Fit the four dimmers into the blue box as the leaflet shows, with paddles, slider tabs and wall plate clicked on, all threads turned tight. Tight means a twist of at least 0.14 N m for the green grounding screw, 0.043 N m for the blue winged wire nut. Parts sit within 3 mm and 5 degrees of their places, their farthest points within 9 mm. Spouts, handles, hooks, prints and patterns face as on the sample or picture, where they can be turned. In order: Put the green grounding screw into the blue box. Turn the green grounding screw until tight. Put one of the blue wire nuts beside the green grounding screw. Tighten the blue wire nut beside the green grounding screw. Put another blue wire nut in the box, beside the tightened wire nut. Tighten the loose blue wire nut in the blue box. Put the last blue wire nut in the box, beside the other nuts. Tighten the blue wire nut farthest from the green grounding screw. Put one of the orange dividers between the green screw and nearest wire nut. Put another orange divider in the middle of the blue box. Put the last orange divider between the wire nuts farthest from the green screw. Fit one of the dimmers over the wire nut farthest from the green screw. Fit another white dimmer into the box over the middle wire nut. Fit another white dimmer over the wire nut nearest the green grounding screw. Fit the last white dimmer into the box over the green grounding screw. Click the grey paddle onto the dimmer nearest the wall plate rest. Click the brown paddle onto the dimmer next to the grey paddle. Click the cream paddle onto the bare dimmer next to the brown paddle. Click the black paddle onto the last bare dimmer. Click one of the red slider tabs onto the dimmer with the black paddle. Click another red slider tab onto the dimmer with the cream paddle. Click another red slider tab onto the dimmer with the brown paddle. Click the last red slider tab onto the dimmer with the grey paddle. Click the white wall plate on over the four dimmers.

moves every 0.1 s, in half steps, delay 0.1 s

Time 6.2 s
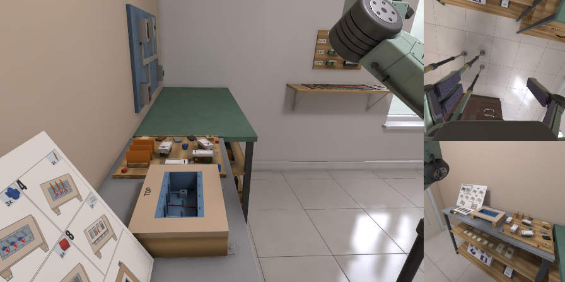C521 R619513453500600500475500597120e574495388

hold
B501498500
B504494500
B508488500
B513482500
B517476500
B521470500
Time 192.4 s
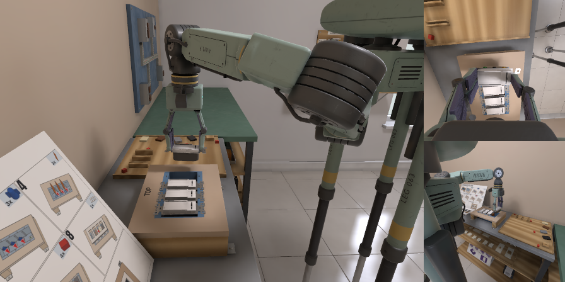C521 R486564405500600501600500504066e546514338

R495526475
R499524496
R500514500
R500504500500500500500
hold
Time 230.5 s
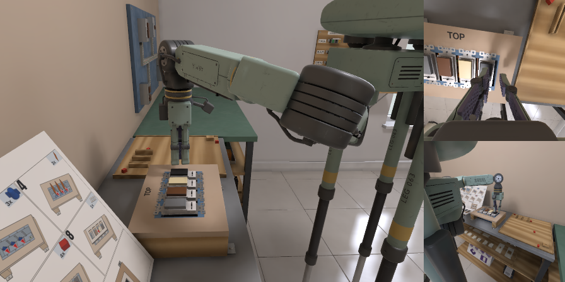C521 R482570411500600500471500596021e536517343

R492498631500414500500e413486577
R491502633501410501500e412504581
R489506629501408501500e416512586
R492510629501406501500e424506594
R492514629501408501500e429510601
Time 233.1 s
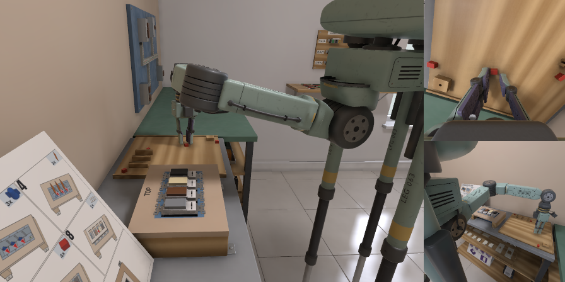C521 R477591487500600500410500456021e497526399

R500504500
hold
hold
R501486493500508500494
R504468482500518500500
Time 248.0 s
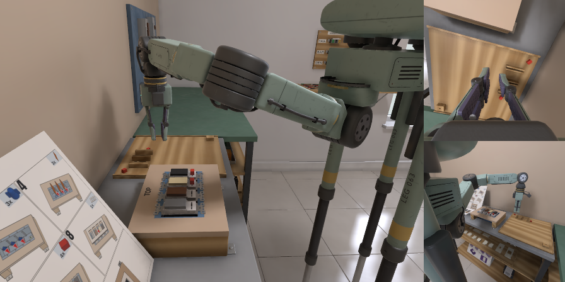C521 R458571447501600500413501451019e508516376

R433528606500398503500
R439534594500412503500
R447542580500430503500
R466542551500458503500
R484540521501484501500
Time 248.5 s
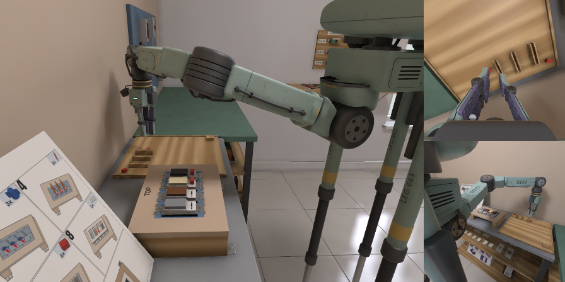C521 R443579471501600500471500404019e499520402

R494528503
R499516499
R500506500
hold
hold
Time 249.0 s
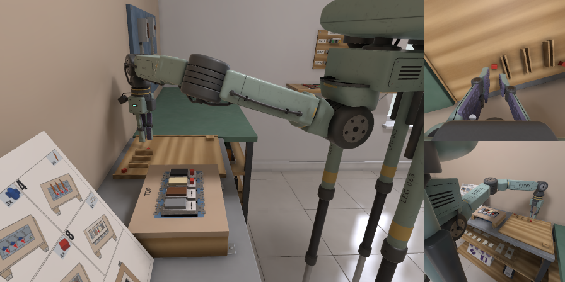C521 R442584473500600500474500403019e498522402

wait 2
R500504500
R501508501
R501518501
R500526500
R500532500
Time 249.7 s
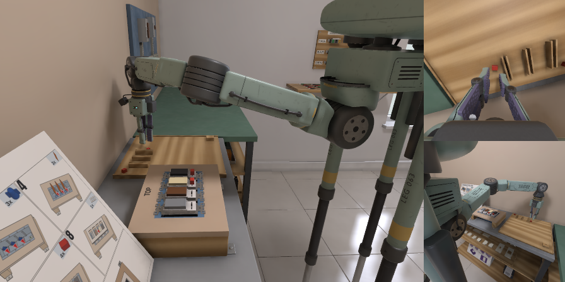C521 R443586473500600500474500403019e498523401

R500530500
R501522499
R499514499500500500489
R500506500
hold
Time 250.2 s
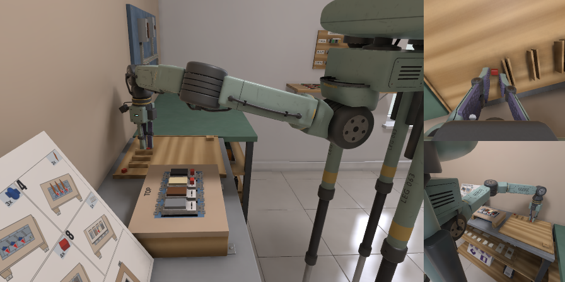C521 R443592473500600500474500403014e497526401

R500500500
hold
R500500500500500500494
R500500500
hold
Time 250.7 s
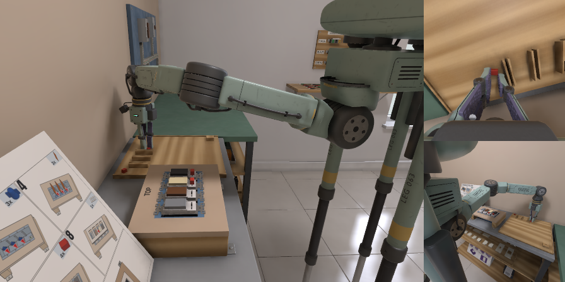C521 R443592473500600500474500403013e497526401

hold
R500482500
R503462497500504500500
R510448482500520500500
R523448458500540500500
R539450428500564500500
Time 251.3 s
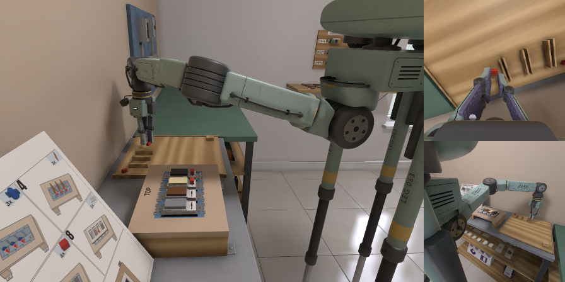C521 R444585470500600500465500406013e498523400

R552454407499580499500
R560456393499592499500
R562462389499598499500
R562468389499602499500
R564470386497606497500
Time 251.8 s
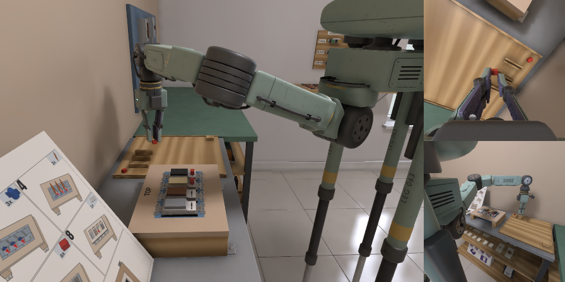C521 R457573446499600500411499454013e508517375

R564472386499606496500
R564476386500608497500
R564480386500606497500
R564482386499604499500
R564482383499604499500e595512423
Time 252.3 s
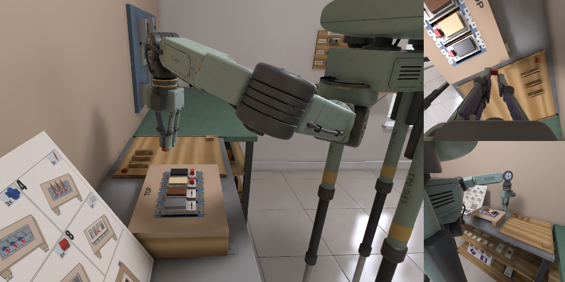C521 R475566415499600501414499551013e530523344

R564486383499602499500e612488431
R566490384499598499500e616488441
R563498387499592499500e618498448
R556508400499576499500e608500461
R547518417499556499500e591504472
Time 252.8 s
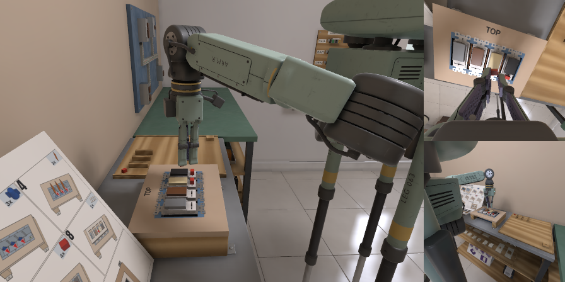C521 R491565386499600500479499598013e560522329

R530528448499532499500e557510483
R513532476
R503524494
R499512499
hold
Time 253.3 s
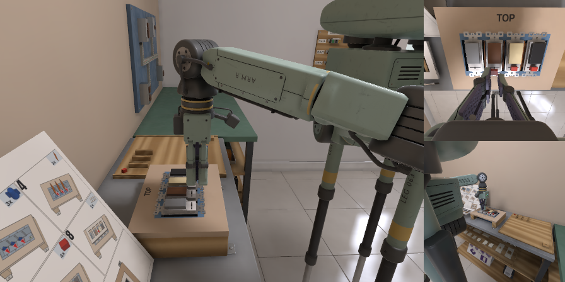C521 R495571379500600500493500600013e567525327

R500502500
hold
R500500500
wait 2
R501510501
R503520500
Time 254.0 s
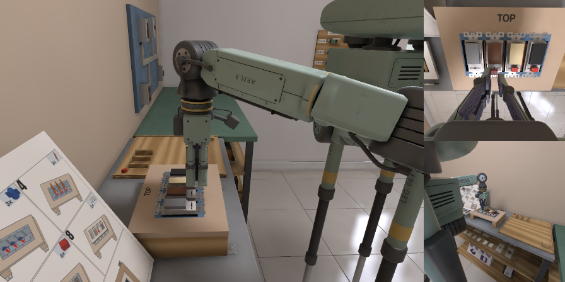C521 R495571379500600500493500600013e567525327

R503524500
R500520500
R500512500
R500504500
hold
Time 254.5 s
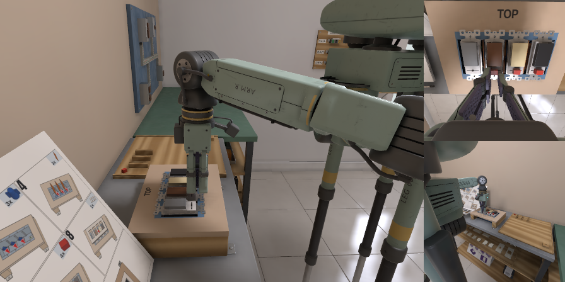C521 R495576379500600500493500600013e568527326

R500500500
R500502500
R500508500
R500514500
R500520500
R500526500
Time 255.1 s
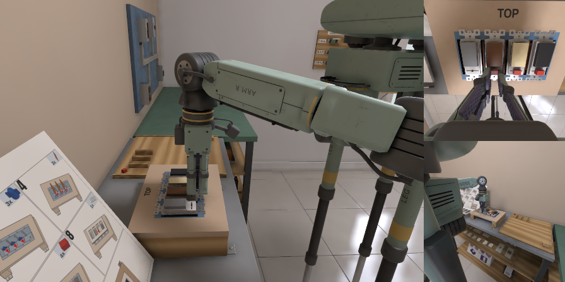C521 R495576379499600500493500600013e568528326

R500526500
hold
hold
R500512500
R500502500501500496510
R500500500500500497506
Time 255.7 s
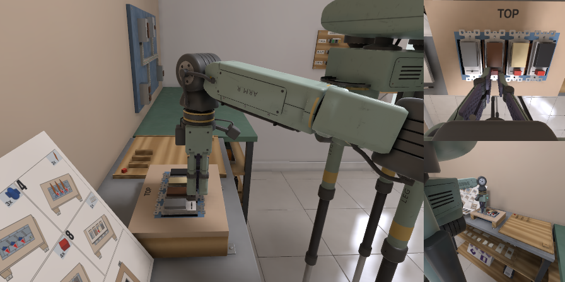C521 R495576379499600500493500600013e568528326

R500498500
hold
R500496500
R499486501
R493472507500496500540
